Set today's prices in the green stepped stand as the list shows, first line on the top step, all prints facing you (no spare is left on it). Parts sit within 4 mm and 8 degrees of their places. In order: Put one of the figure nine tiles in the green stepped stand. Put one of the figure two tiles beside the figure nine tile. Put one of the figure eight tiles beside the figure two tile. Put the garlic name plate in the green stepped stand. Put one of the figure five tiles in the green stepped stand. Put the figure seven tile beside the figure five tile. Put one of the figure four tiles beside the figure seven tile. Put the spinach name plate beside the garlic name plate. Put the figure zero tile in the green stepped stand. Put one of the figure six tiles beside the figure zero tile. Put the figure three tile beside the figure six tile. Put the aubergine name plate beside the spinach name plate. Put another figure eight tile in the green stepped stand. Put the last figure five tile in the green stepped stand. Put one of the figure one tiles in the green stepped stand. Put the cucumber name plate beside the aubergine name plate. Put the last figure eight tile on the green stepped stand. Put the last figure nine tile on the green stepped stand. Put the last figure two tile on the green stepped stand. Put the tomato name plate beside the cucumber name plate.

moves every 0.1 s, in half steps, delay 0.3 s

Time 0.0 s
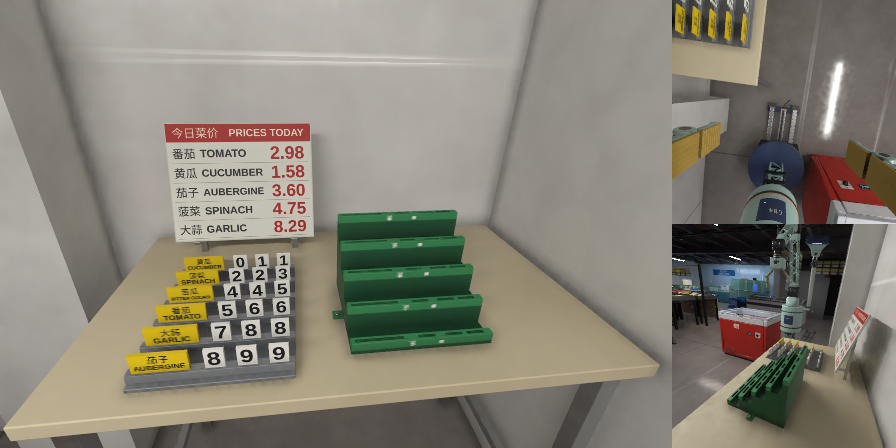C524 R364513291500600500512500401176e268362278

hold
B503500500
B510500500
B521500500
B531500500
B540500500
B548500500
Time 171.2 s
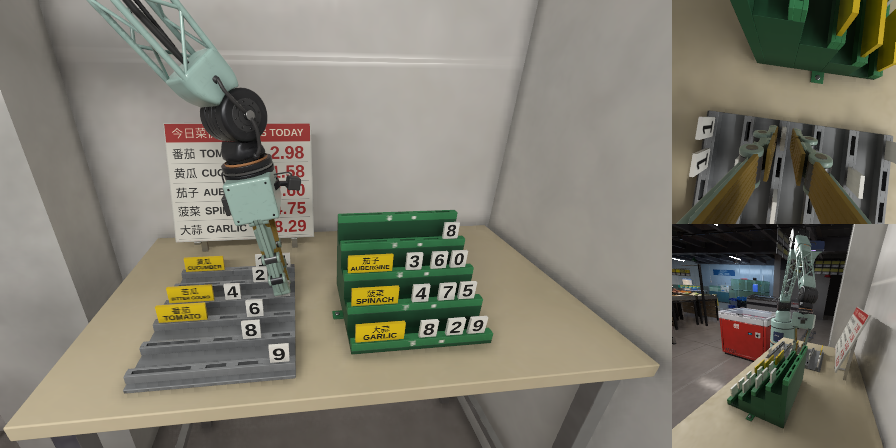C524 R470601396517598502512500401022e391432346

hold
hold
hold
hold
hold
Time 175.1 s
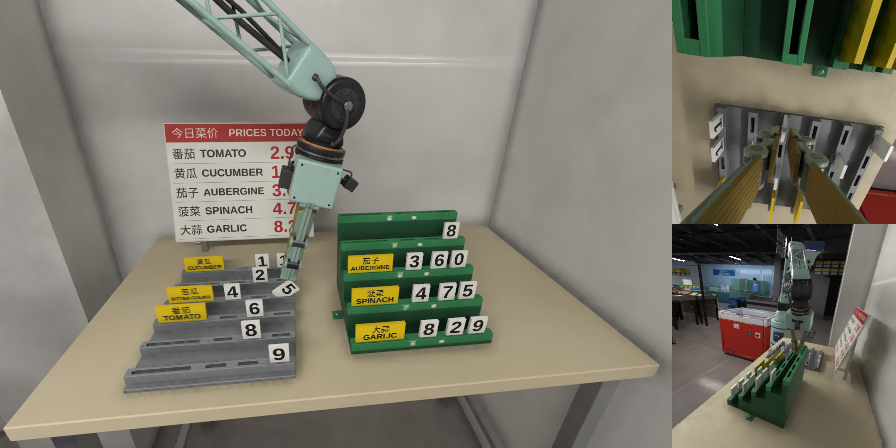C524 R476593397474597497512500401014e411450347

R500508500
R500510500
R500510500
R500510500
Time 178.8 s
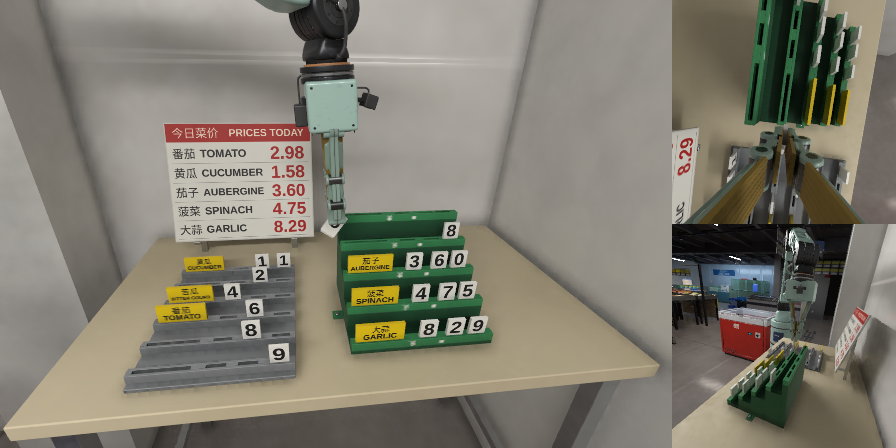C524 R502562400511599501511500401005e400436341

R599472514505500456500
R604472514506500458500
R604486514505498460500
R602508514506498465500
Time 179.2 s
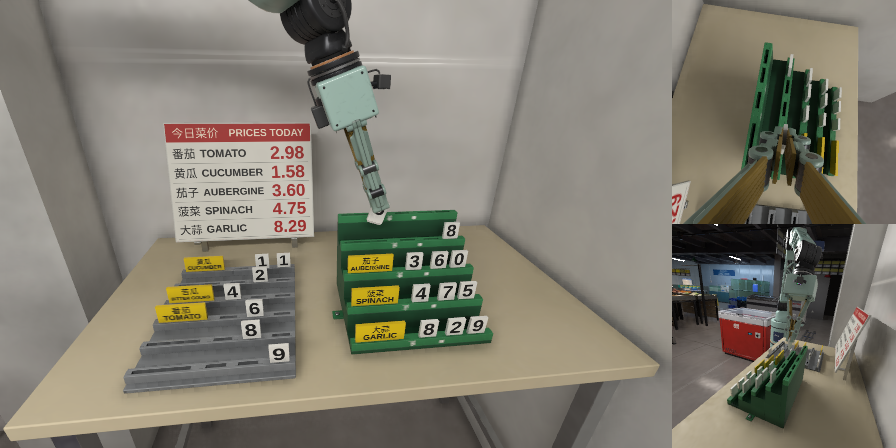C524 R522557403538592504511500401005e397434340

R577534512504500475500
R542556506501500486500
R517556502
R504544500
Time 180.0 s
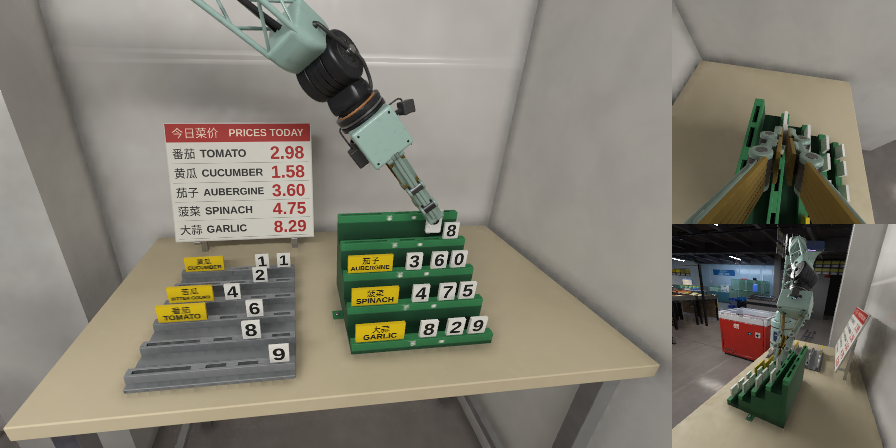C524 R548565407562578507512500401005e406444345

hold
R500502500
R500506500
R500510500
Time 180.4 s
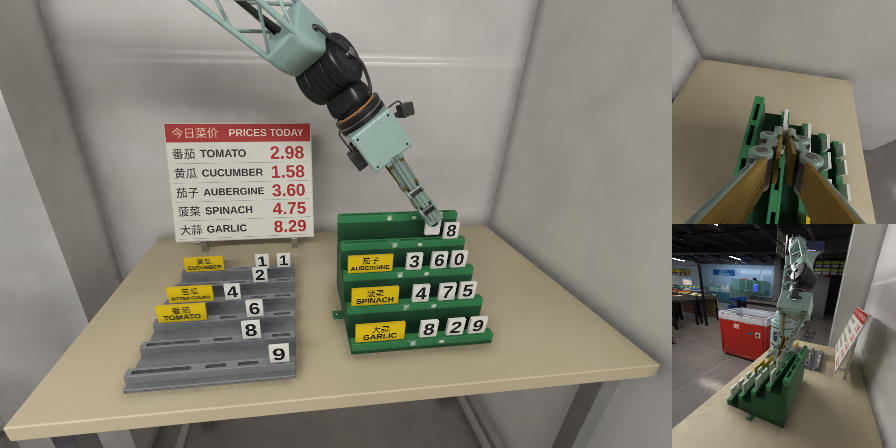C524 R547566407562578508512500401005e407445345

R500512500
R498510501
R498510501
R500508500
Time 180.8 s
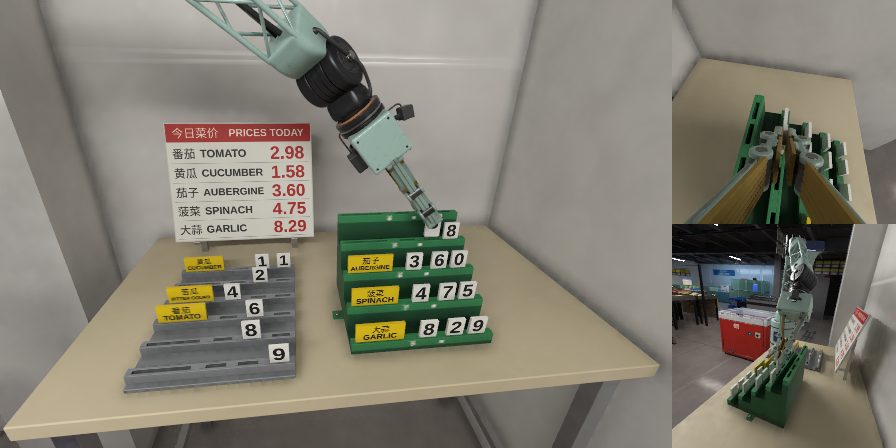C524 R547568407562578508512500401005e407445345

R502510499
R499510498
R500510500
R500508500
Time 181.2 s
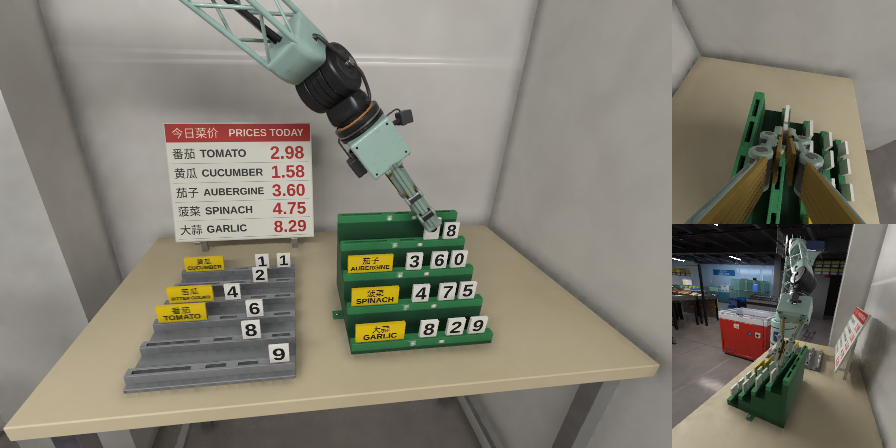C524 R547570407562578508512500401005e407446346

R500510500500500500500
R500506500
R500504500500500500510
R500504500500500500508
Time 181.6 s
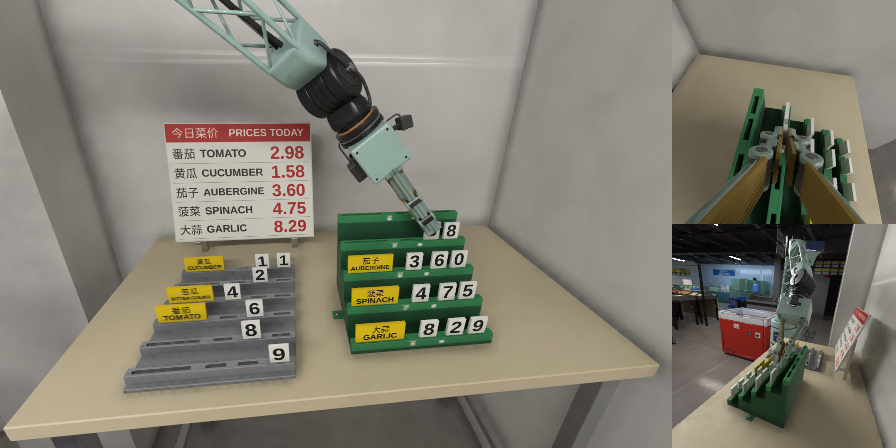C524 R547572407562578508512500401005e408447346

hold
hold
hold
hold
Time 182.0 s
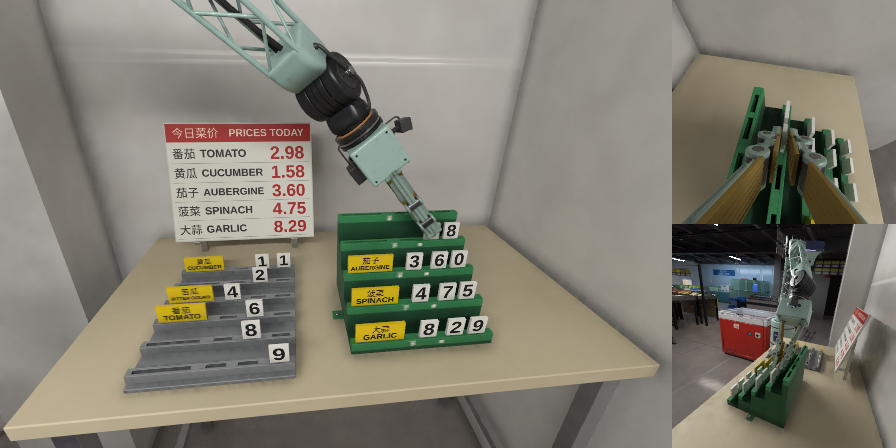C524 R547573407562578508512500401016e408447346

hold
R500496500
R498480501
R497456499499500503508
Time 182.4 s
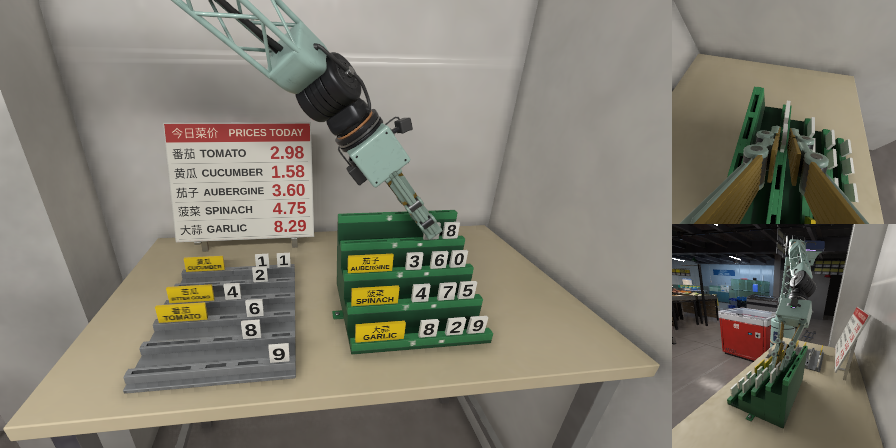C524 R547573407562578508512500401014e409447346

R492430498499500507500
R480420497499502510500
R447442495498500513500
R416476492498500517500
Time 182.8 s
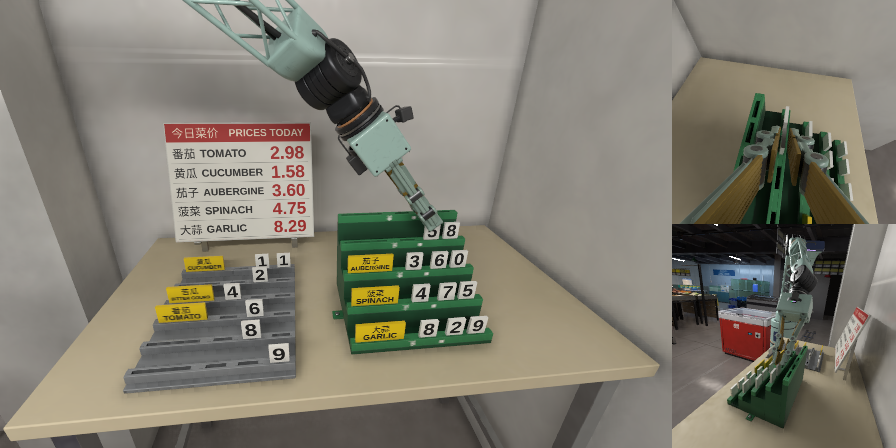C524 R547566406561579508512500401014e407445345

R401510486498500517500
R396532486497500520500
R395542487496500523500
R396544489496500525500
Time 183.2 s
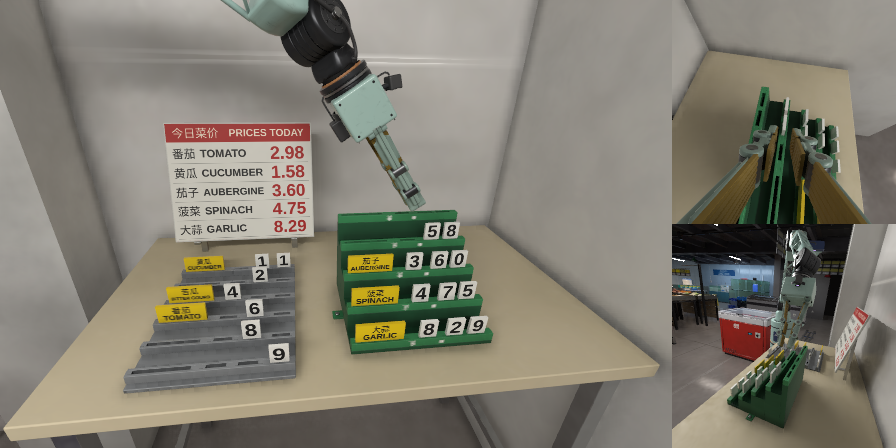C524 R533556405554584507512501401022e399436342

R394542490496500525500
R397544491497500527500
R397542500497502527500
R399546512497500527500
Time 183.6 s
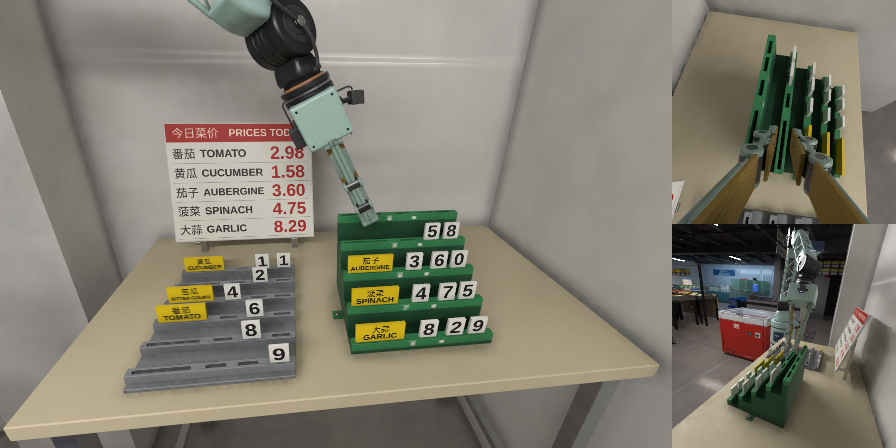C524 R511565402542590506512501401022e391430340

R404548533496500525500
R412546547496500525500
R422546566497500524500
R433548574498500522500
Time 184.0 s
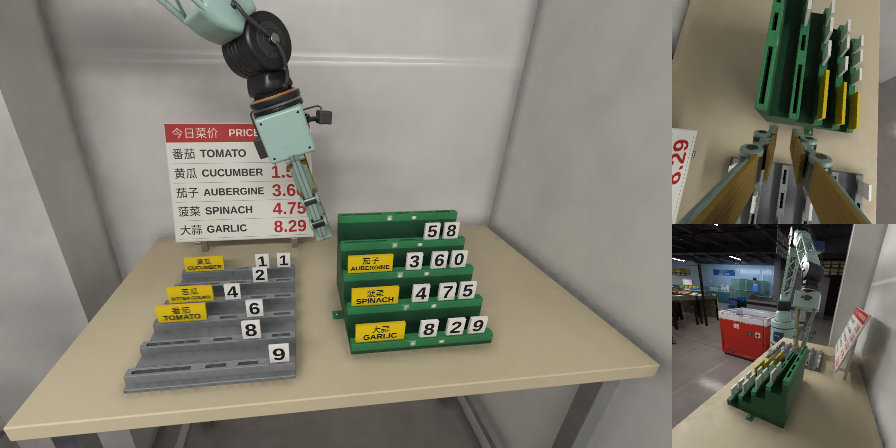C524 R489574404528596504512501401022e387427341

R442558573497500520500
R454568562498500517500
R472572541
R486568519501500506500
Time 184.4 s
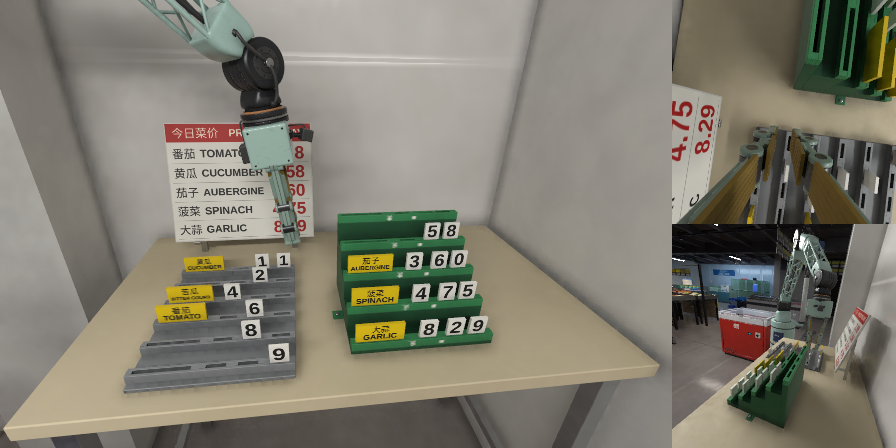C524 R472583418514599502512500401022e386432351

R493554508
R498536501
R499514498
R500504500503500501500
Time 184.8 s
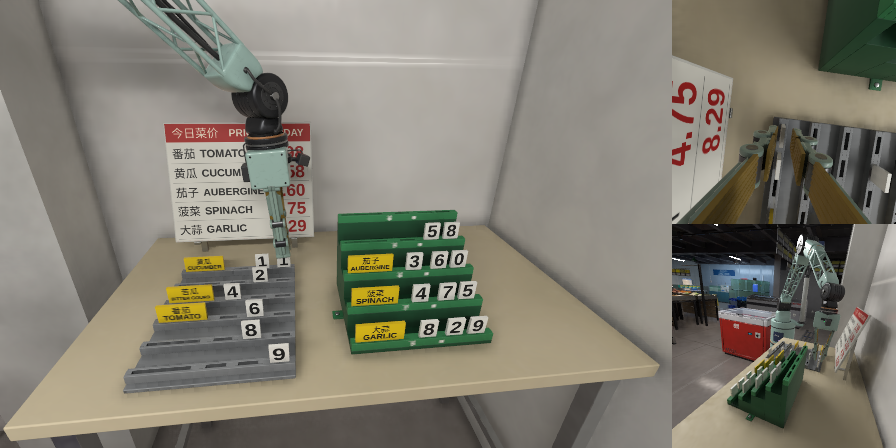C524 R467598426508600500511499401022e391442361

hold
hold
R500500500500500500478
hold
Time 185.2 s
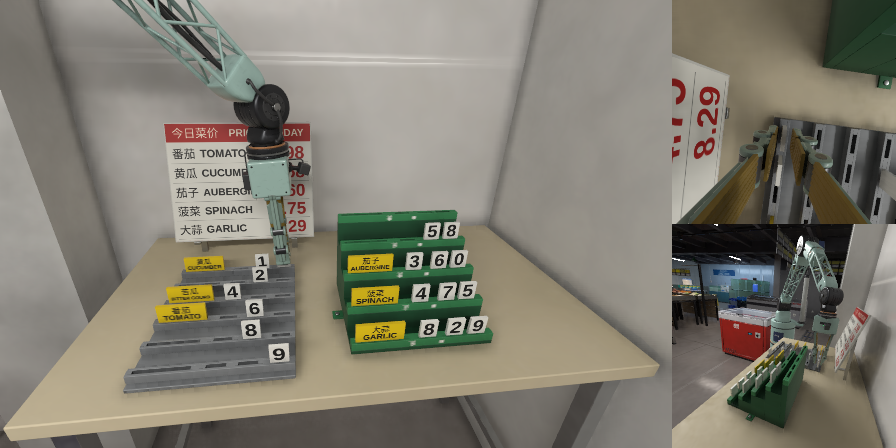C524 R467601426507600501511500401022e393444362

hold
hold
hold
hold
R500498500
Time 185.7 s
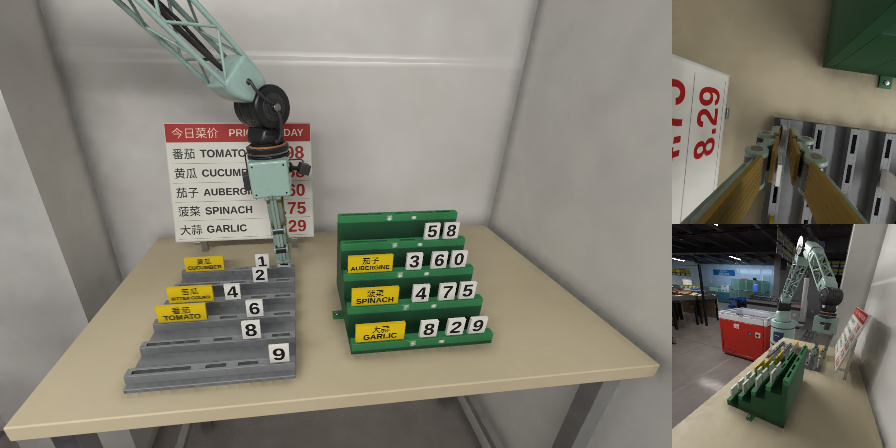C524 R467601426507600501511500401007e393444362

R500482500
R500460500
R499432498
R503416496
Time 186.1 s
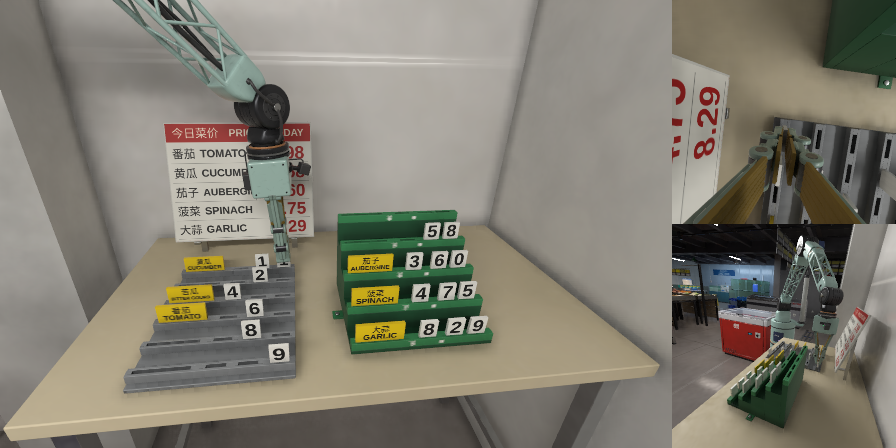C524 R467601426507600501511500401005e393444362

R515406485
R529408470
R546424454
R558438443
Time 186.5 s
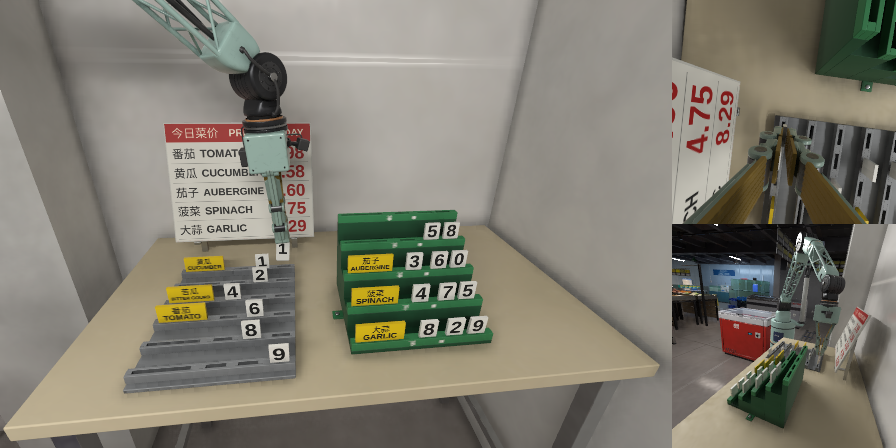C524 R467585425508600501511500401005e388438358

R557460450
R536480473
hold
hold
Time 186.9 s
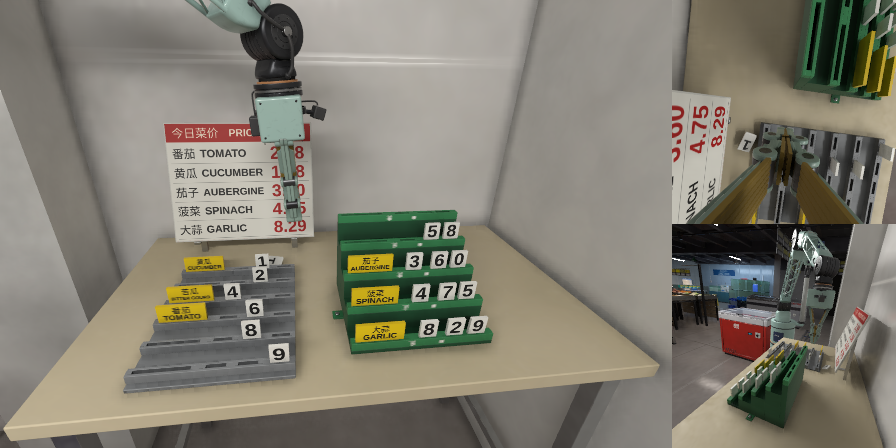C524 R478569415507600502512501401000e388432349

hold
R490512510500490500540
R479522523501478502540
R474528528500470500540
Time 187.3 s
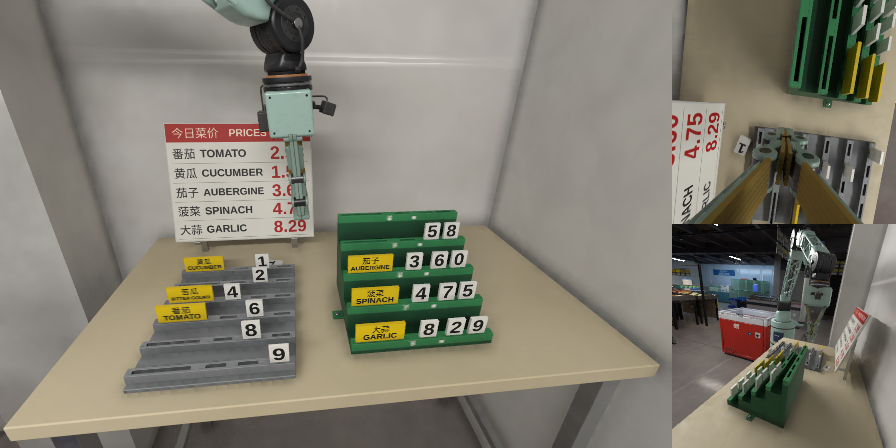C524 R480568413507600501511500401000e390433347

R474528528500466500540
R474526528500464500540
R477526524498464501530
R480522522501464502500
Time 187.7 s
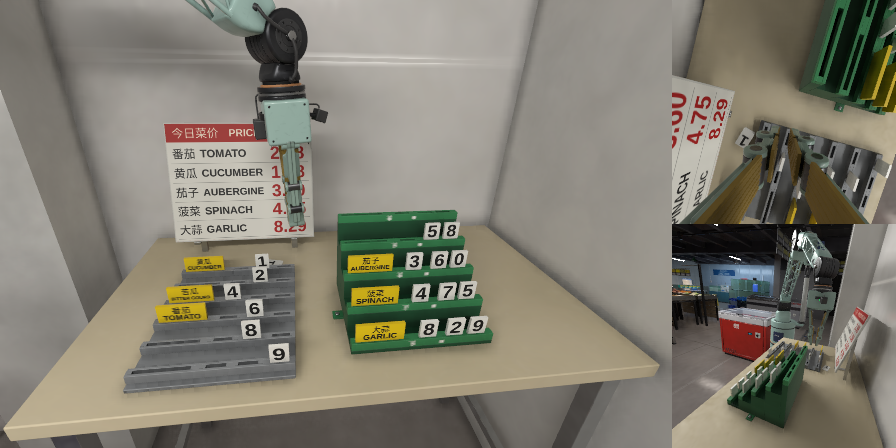C524 R476572418506600502529500404022e390433350

R480522522501464502500
R479520521501464502500
R480520522500464500500
R481520520502464499500
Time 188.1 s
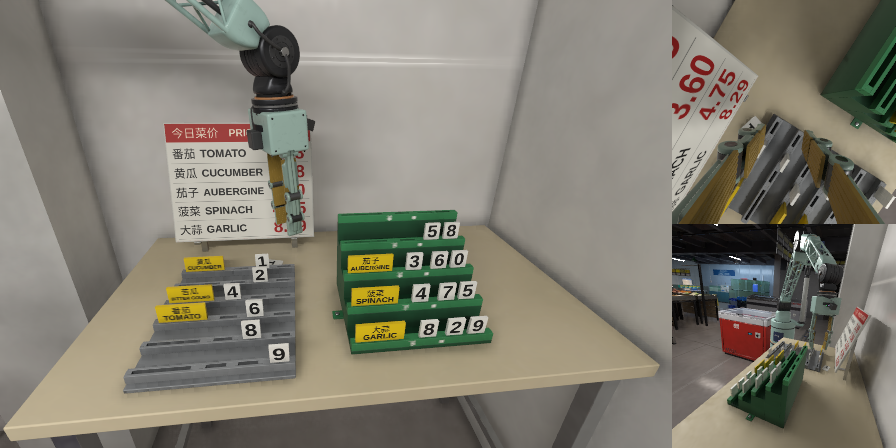C524 R471578423505600503554500416059e389435353

R480520522503464501500
R479522521503464501500
R479524521500464500500
R479526521500466500500
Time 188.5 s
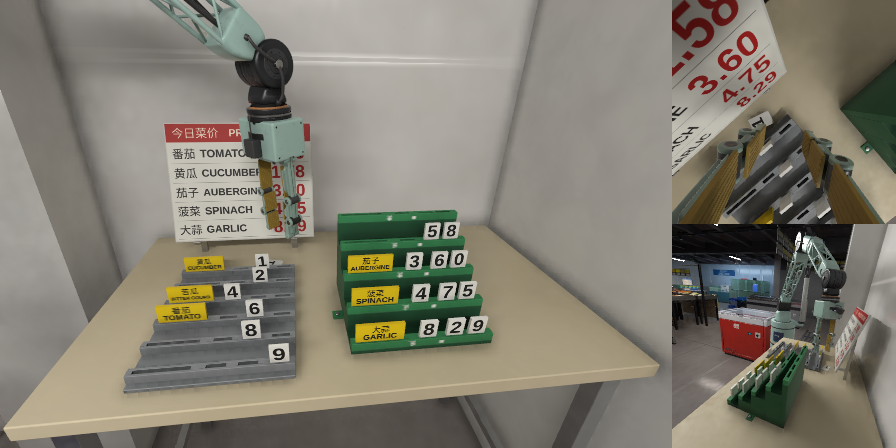C524 R466582428504600504576500435059e388437357

R482528521502466499500
R482534521503464501500
R481538520503464501500
R485548518502472499500
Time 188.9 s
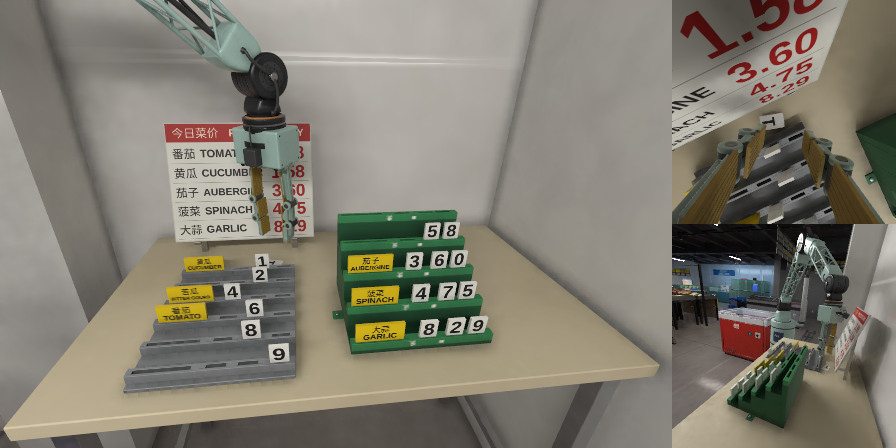C524 R462588433502600505591500458059e388439360

R487554514502480499500
R491546509502490499500
R497530502
R499512498
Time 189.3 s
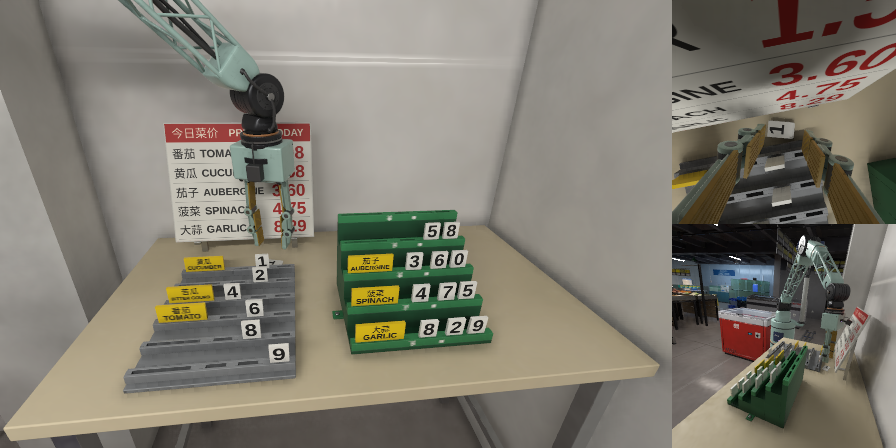C524 R458597437501600506598500481059e389443364

hold
hold
hold
R498502501
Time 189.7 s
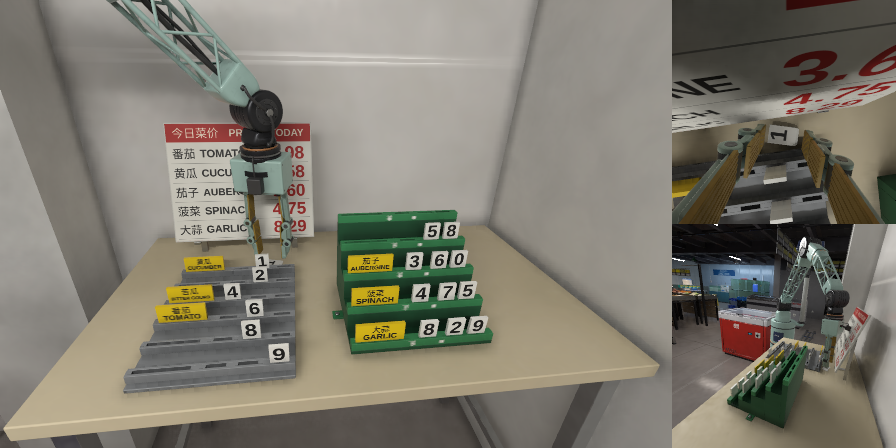C524 R458603438501600507599500484059e391446367

R498504501502500499500
R497508499503498498500
R499508498
R500510500
R500510500
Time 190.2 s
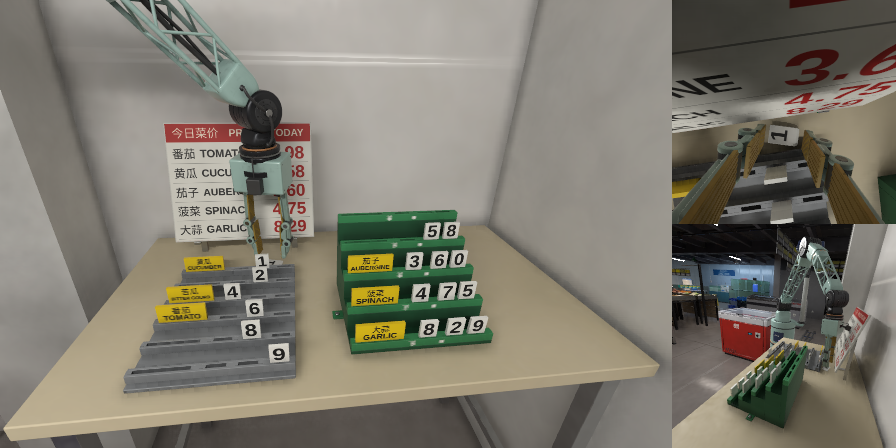C524 R457603438502600507599500484059e391445366

R500510500
R500508500
R500510500
R500510500
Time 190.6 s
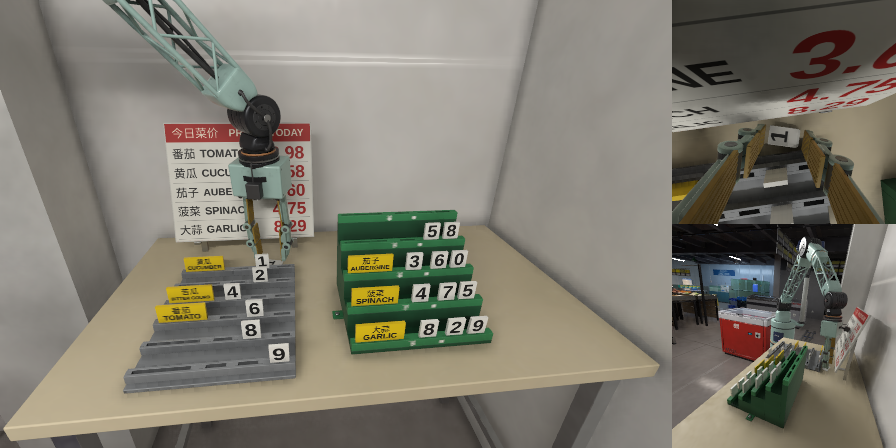C524 R457606437502600508599499484059e391446367

R501510502
R500508500
R500508500
R500506500
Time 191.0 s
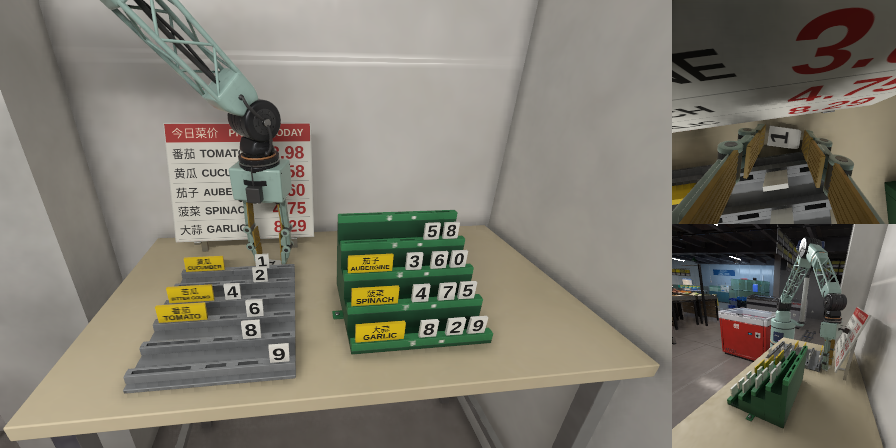C524 R457608437502600508599499484059e392447367

R500506500
R500504500
R500504500
R500504500
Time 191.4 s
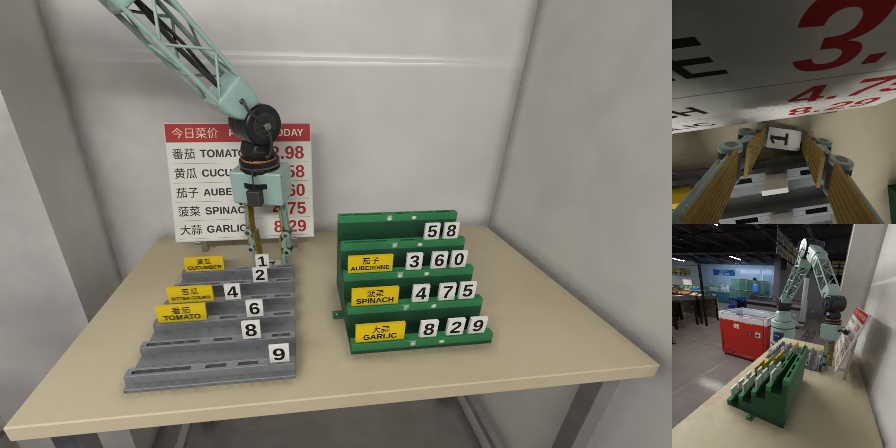C524 R457610438502600508599499484059e392448368

R500504500
hold
hold
hold
